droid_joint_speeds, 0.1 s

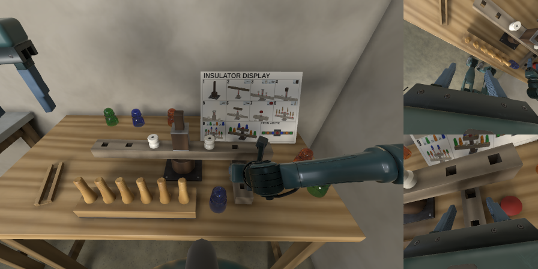R joints 81 40 -110 121 -155 75 100, 478 -136 75, 68 -1 -73, -2 -100 -1, 70. L joints 127 63 -93 108 116 -113 64, 368 301 380, 0 -1 -100, 25 -97 1, 66. Torso joints 356. Base. Head 0 40. Camera 114 0 533, 76 0 -64, 0 -100 0

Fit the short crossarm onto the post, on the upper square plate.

[-0.01, 0.00, 0.01, -0.04, 0.00, -0.02, 0.01, 0.36, 0.00, -0.01, 0.00, -0.01, 0.00, 0.00, 0.00, 0.40, 0.000, 0.000, 0.000, 0.00, 0.00, 0.00]
